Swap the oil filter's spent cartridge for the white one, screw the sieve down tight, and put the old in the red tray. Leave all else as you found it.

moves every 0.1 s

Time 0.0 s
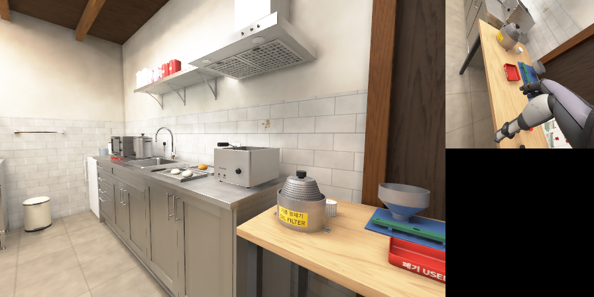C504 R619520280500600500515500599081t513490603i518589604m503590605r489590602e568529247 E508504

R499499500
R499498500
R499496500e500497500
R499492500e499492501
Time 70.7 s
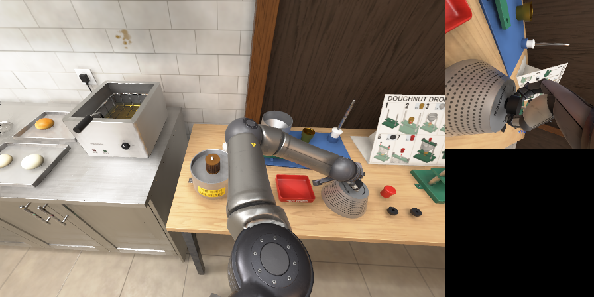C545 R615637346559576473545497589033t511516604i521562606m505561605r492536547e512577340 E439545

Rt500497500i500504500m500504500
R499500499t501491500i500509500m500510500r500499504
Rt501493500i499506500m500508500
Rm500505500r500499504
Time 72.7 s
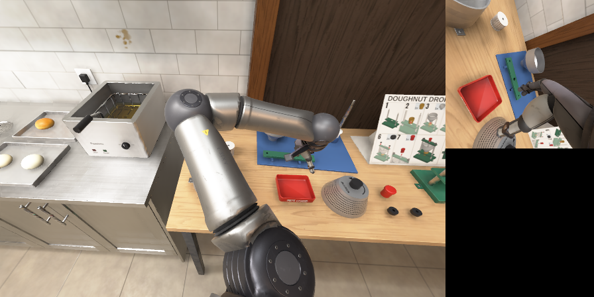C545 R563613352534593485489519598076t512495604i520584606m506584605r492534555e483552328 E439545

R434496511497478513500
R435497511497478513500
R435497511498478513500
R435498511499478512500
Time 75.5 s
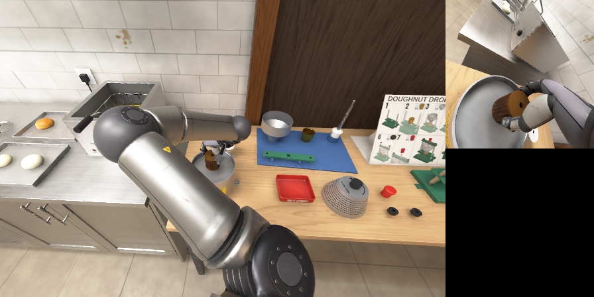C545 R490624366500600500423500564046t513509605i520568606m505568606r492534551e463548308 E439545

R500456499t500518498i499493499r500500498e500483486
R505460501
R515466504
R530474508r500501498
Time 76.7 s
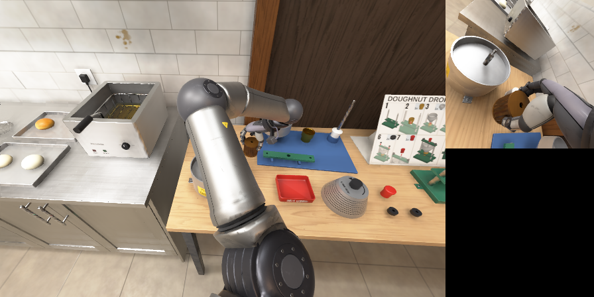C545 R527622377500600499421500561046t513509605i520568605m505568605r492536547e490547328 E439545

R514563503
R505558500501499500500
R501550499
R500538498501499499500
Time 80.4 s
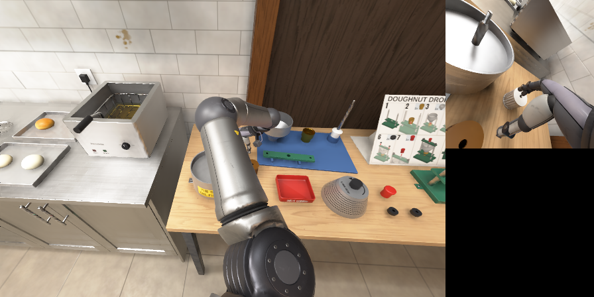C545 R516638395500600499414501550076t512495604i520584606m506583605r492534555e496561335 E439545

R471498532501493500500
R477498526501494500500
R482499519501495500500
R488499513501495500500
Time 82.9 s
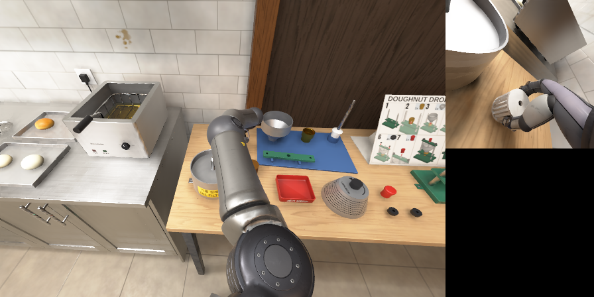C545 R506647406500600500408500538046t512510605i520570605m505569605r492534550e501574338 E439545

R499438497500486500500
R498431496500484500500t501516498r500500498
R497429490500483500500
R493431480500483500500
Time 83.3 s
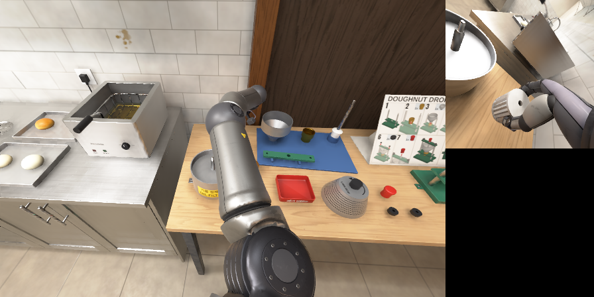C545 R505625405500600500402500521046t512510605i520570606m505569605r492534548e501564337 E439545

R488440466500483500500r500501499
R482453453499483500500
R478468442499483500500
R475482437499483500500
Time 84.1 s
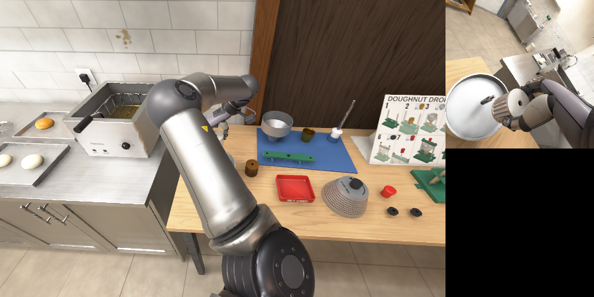C545 R493609373500600500401500485046t512510605i520570606m505569605r492536547e479544321 E439545

R488505469499495500500
R492506480
R496505488
R498503494
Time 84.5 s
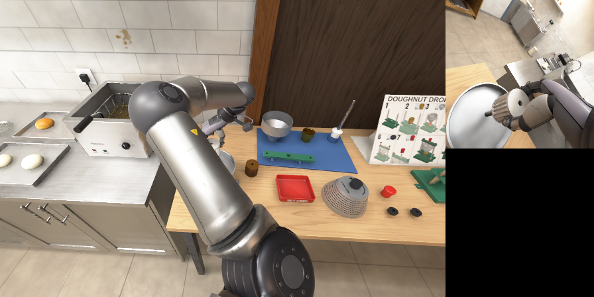C545 R490611367500600500402500483046t512510605i520570606m505569605r492536547e474543316 E439545

hold
hold
hold
R501501500
R502503501
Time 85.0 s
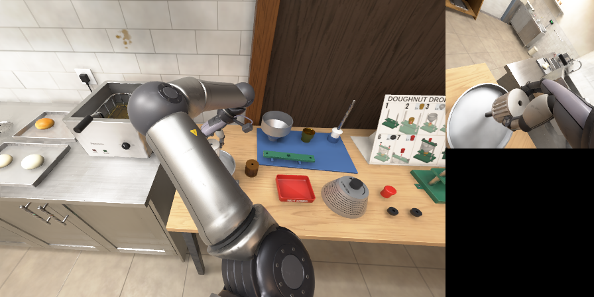C545 R490611366500600500402500483046t512510605i520570606m505569605r492536547e474543316 E439545

R502510501
R502517500
R501523499
R500526498
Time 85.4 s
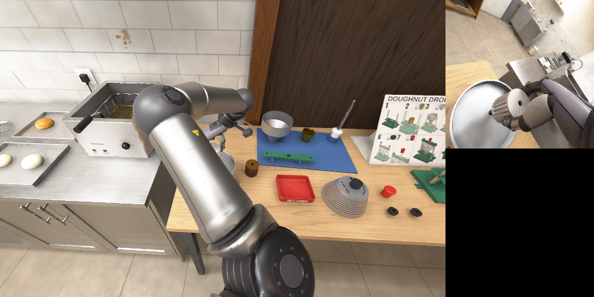C545 R491617367500600500402500482046t512510605i520570606m505569605r492536547e474545318 E439545

R500527499
R500527499
R500525499
R500522499
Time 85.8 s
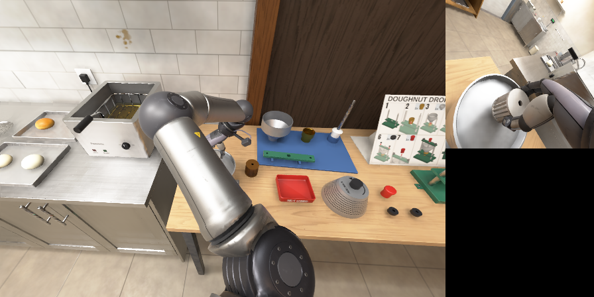C545 R491626367500600500402500483046t512510605i520570606m505569605r492536547e475549321 E439545

R500517498
R500513498t501512499i499494500m500493499
R500509498t500504500i500498500m500498500
R500505499t500499500i500501500m500501500
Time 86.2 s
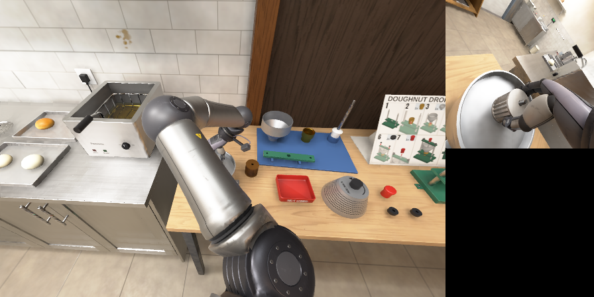C545 R491630366500600500402500483047t512510605i520570606m505569605r492536547e475552322 E439545

Rt500498500i500502500m500502500
Rt500497500i500503500m500503500
Rt500496500i500504500m500504500
R500500499t500494500i500505500m500506500r500499504
Ri500503500m500504500r500498505
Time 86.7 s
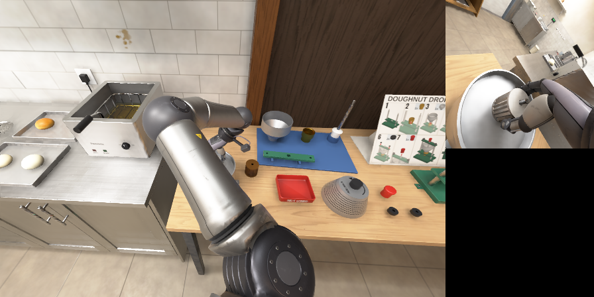C545 R491631367500600500402500483057t512505605i520575606m505574606r492536547e475552322 E439545

Rr500498506
Rr500499505
R500497499t501503500i500497500m500497500r500500504
R500489499t501503500i499500500m500499500
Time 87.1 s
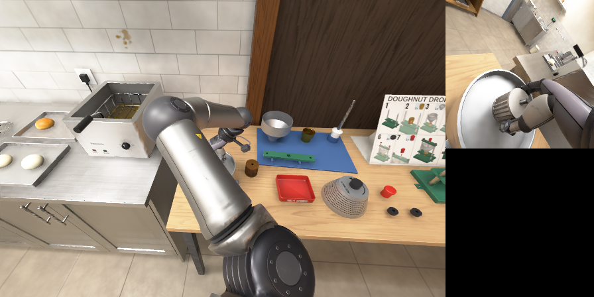C545 R491631367500600500402500483061t512503605i520576606m505576606r492534554e475552322 E439545

R501478499500499500500t501508500i500497500m500496499r500500499
R507465497500497500500t500501500i500501500m500499500r500500501
R516458496500493500500t500506500i500496500m500496500r500500499
R534462493500486500500t500498500i500499500m500500501r500500501
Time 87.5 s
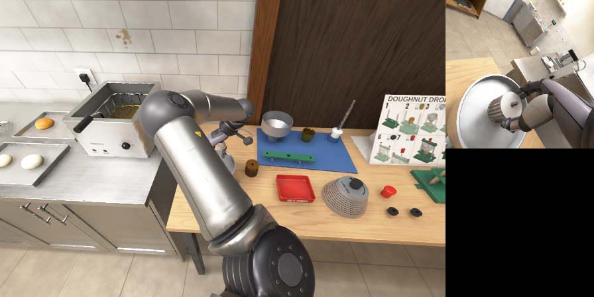C545 R492624366500600500402500481054t513507605i520575606m505573605r492534555e475548320 E439545

R550473491500479500500m501500500e532484512
R563484489500475500500m500501500e544483517
R568491488500474500500e550484517
R569494487500473500500e546493517
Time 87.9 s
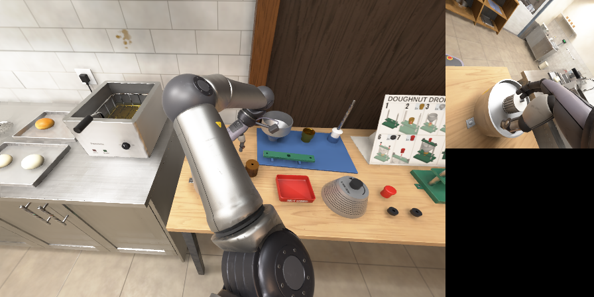C545 R508616364500600500408500460054t513506605i520573606m505573605r492534555e487543325 E439545

R568496487500473500500e540502517
R568497487500473499500e536507516
R568498488500473499500
R568499488500473499500
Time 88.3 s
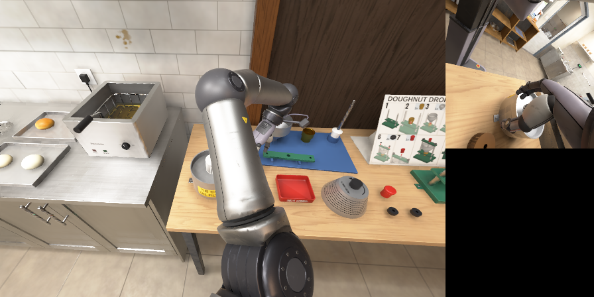C545 R533614360500600500427500431055t513506605i520573606m505573605r492534555e500543330 E439545

R568499487500473500500
R568500487500473500500
R568500487500473500500
R568500488500473499500
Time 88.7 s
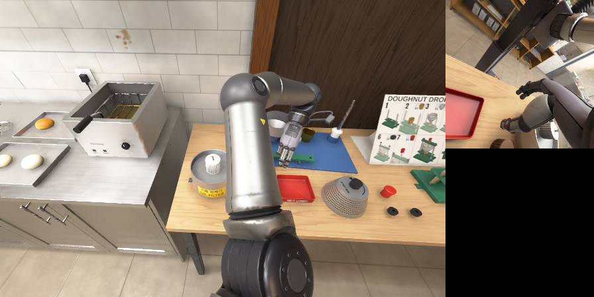C545 R555614356499600500451500413055t513506605i520573606m505573605r492534555e511547333 E439545

R568500488500473499500
R568501488500473499500
R568502487500473499500e529523506
R568503488500472499500e528529507
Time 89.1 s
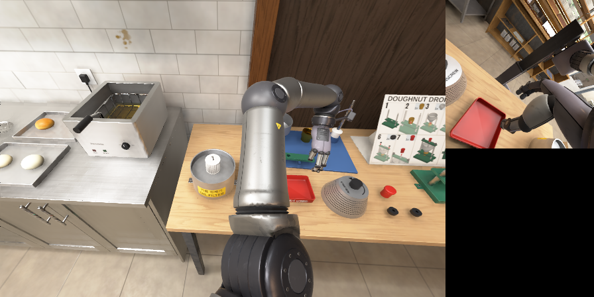C545 R577615352500600500480500402055t513506605i520573606m505573605r492534555e521552335 E439545

R567504488500472499500e527534507
R566506489500472500500e529530502
R563509488500473500500e530529500
R556512489501473500500e526522498
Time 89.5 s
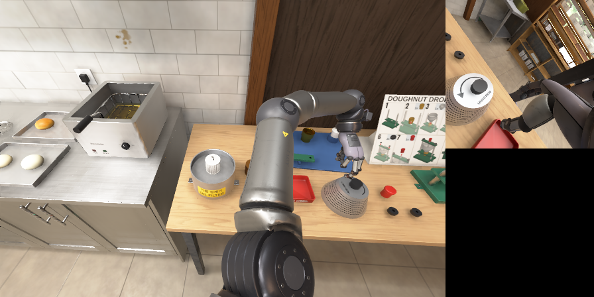C545 R597617349500600500507500400055t513506605i520573606m505573605r492534555e530562336 E439545

R548514490501473499500
R536516493501473499500
R526517495500474499500
R515515497500477500500
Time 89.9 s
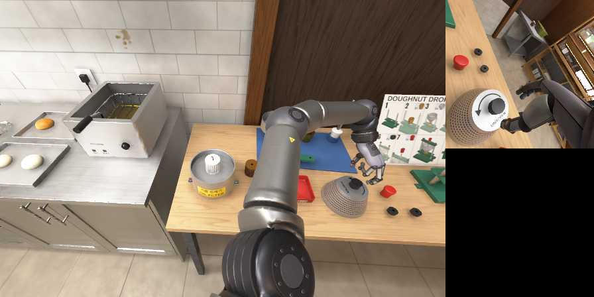C545 R613622346500600500540500408055t513506605i520573606m505573605r492534555e535567336 E439545

R507511498500482500500e494505503
R502506500501489500500e494503502
R499503499
R499501499500498499500
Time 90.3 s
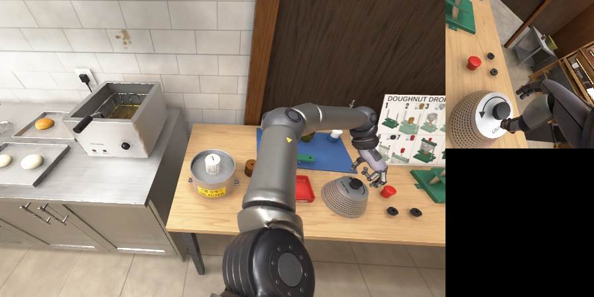C545 R616625346499600500554500416055t513506605i520573606m505573605r492534555e533567337 E439545

hold
hold
hold
R498508499
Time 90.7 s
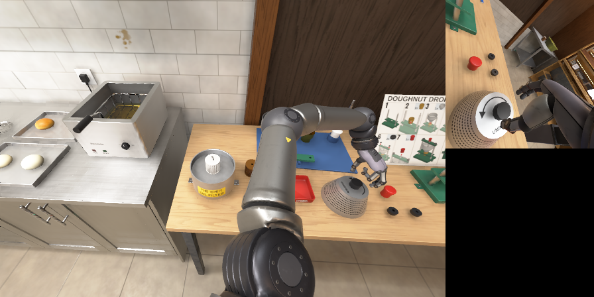C545 R616626346500600500555500416055t513506605i520573606m505573605r492534555e533567337 E439545

R498517499
R498526498
R498528499t500503500i500497500m500496500
R498524499t500511500i500489500m500488500
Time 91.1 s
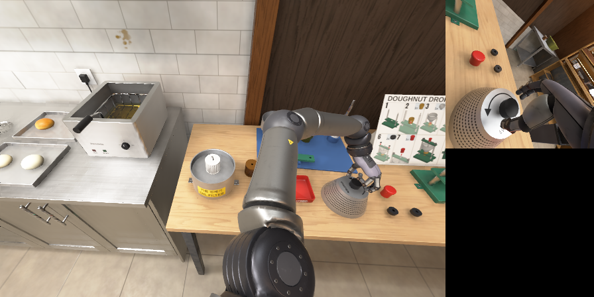C545 R615633346500600500555500416054t513506605i520573606m505572606r492534555e534569337 E439545

R499518499m500488500e505510500
Rt500511500i500489500m500488500e502508500
R499504499t500510500i500491500m500494500
Rt500498500m500494500
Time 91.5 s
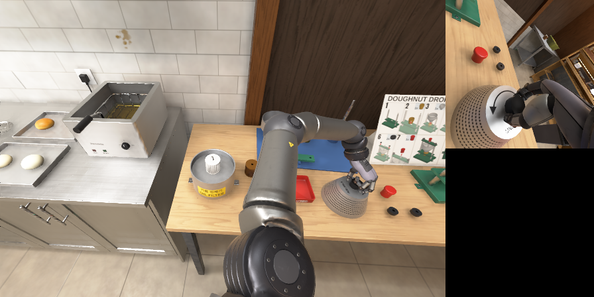C545 R615637346500600500555500416031t513516605i520560606m505559606r492534555e534571337 E439545

Rt500505499i500496499m500496499
Rt501517495i499492497m500491496r500500498
Rt502530490i498488496m500488494
R499496500t503533488i498486495m500486494r500500497
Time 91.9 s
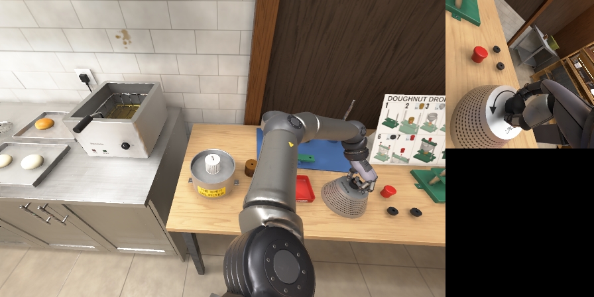C545 R615637346500600500555500416029t513517604i520558605m505558605r492534554e534571337 E439545

R499489499i498485495
R499478499i498484495m499485494r500500498
R499468499501498500500r500500498
R494458500500495500500r500500498
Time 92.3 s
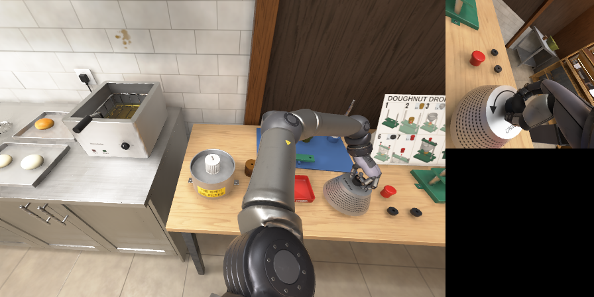C545 R615631346500600500555500417028t513518604i520559605m504558605r492534551e533570337 E439545

R486453502500492500500
R473453506500489500500r500500498
R461457508500488500500
R451465511500487500500
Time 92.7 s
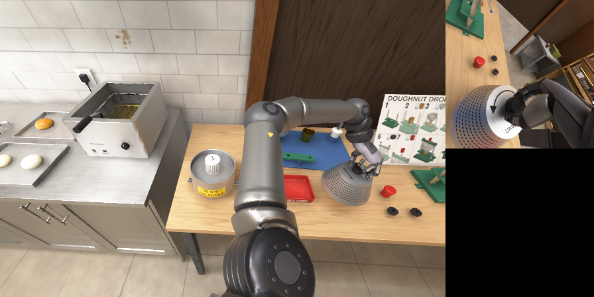C545 R607617348500600500565500424028t513518604i520559605m504558605r492534549e522565338 E439545

R445472512500487500500r500501498
R442478512500487500500e444481493
R441481512500488500500e444483489
R441482512500488500500e446484485
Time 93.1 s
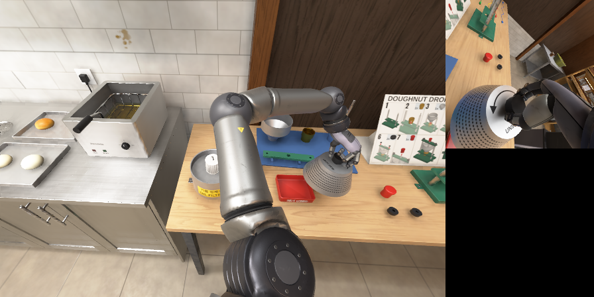C545 R589610352500600500575500434028t513518604i520559605m504558605r492535547e503558336 E439545

R441481513500488500500r499501499
R441481513500487500500
R441481513499487500500
R441482513499487500500
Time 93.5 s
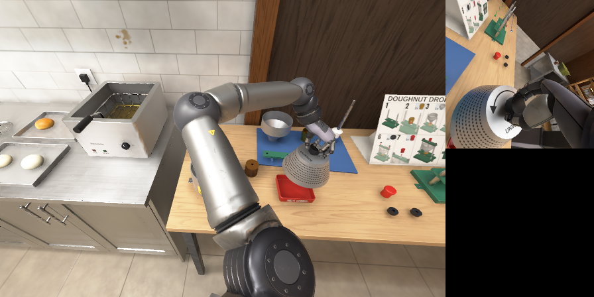C545 R570604357501600500584500446028t513518604i520559605m504558605r491536547e486555330 E439545

R441482512500488500500
R441482512500488501500
R441482512500488501500
R441482511500487501500
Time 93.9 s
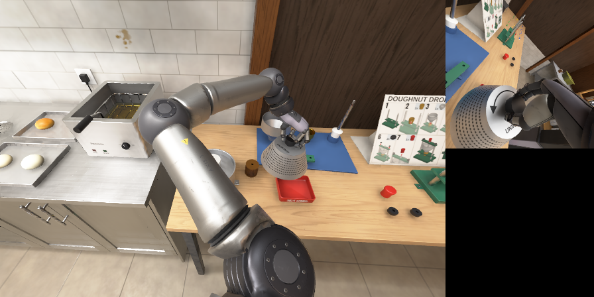C545 R551599361500600500591500458028t513518604i520559605m504558605r491536547e473553321 E439545

R441484511500487500500
R441485509500487500500
R440488508500488500500
R439490506500488500500
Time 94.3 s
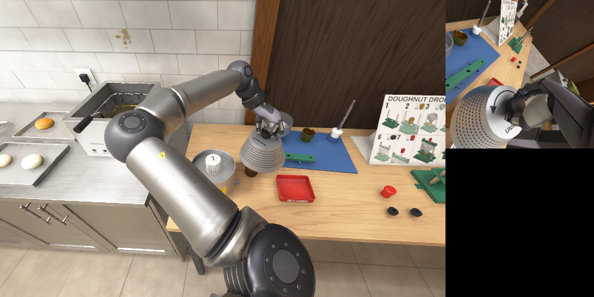C545 R531594365500600500596500471028t513518604i520559605m504558605r491536547e463553311 E439545

R438493504500488501500
R438495502500487501500
R438497501500487501500
R439499500500488500500
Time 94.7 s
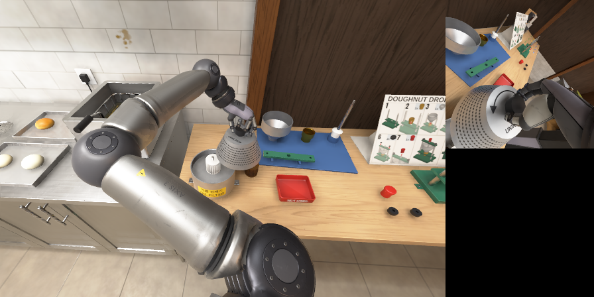C545 R511593366500600500599500485028t513518604i520559605m504558605r491536547e456553301 E439545

R442501499500490500500
R448504499500492500500
R455510499
R466514499
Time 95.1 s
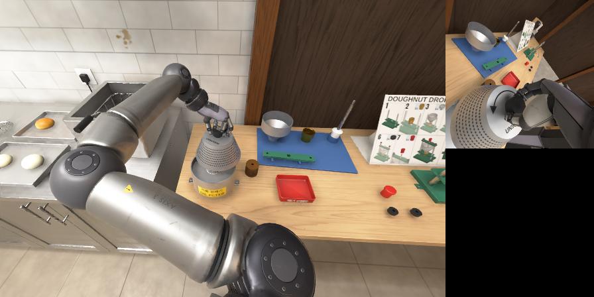C545 R495596366500600500600500494028t513518604i520559605m504558605r491536547e452556294 E439545

R479518499t502531489
R489517499
R496514498
R499508498
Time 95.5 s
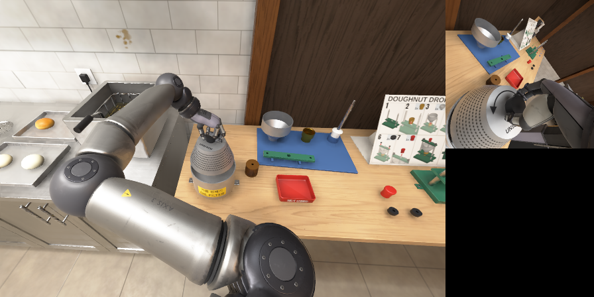C545 R490601366500600500600500494028t513518604i520559605m504558605r491536547e451559292 E439545

hold
hold
hold
hold
hold
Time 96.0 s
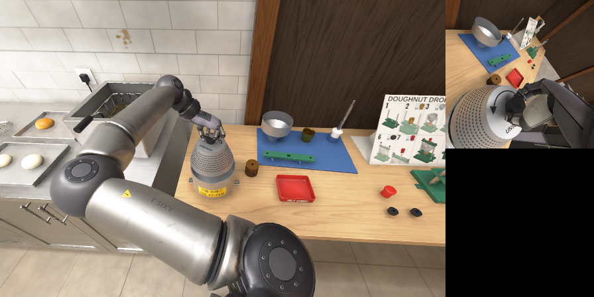C545 R490602366500600500600500494028t513518604i520559605m504558605r491536547e450560292 E439545

R501498498
hold
hold
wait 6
R502505498
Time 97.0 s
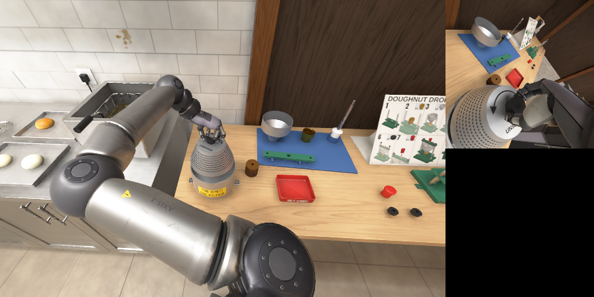C545 R490602366500600500600500494028t513518604i520559605m504558605r491536547e450560292 E439545

R503512497
R503517497
R501517498
R500517498
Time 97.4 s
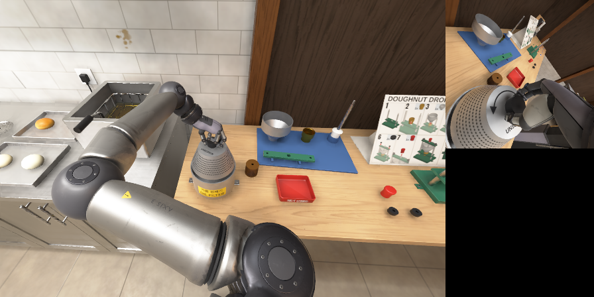C545 R491606366500600500600500494028t513518604i520559605m504558605r491536547e450561292 E439545

R500517498
R500515498
R500513499
R500510499
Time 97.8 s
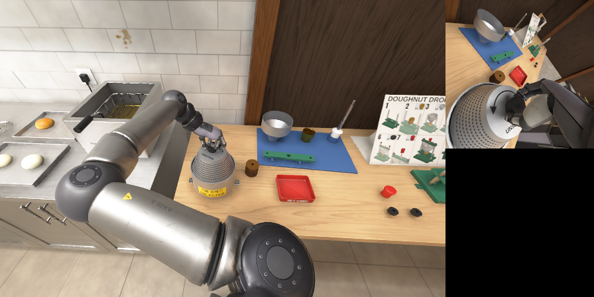C545 R491613366500600500600500494028t513518604i520559605m504558605r491536547e449564293 E439545

R500507499
R500504499
hold
hold
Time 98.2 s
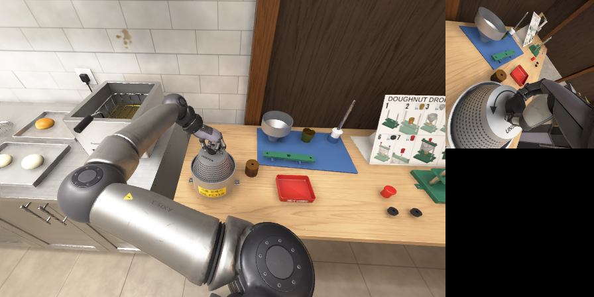C545 R491615366500600500600500494028t513518604i520559605m504558605r491536547e449565293 E439545

R501500498500523500500t502529490
R501500498500547500500t501525492i498486496m501487495
R501500499500566500500t501523494i498487497m501488496e523510550
R501500499500573500500t501521494i498489497m500490496e530502553
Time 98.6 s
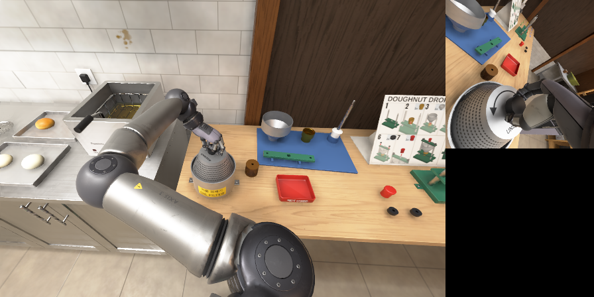C545 R491615366500600500590500457029t511517604i520558605m506558605r491536547e453566302 E439545

R501500499500574500500t503520495i498490498m500490497e538483551
R500500499500575500500t505520495i498491498m500491497e545465546
R500500499500575501500t505519496e551454540
R501500499500575501500t506518496i499492498e553452532
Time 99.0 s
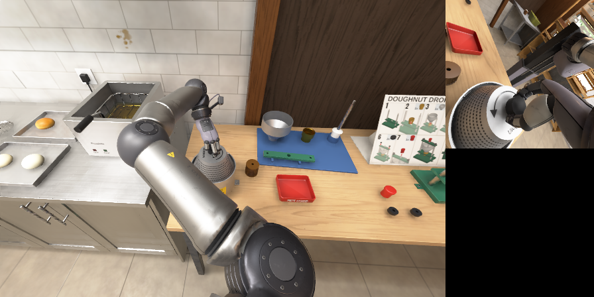C545 R491615366500600501539501408029t510517604i520558605m506558605r491536547e466558317 E439545

R501500499499575501500e552453522
R500500499499575501500m499491497e543460513
R501500499499575500500t506517496
R501500499499575500500t506517496
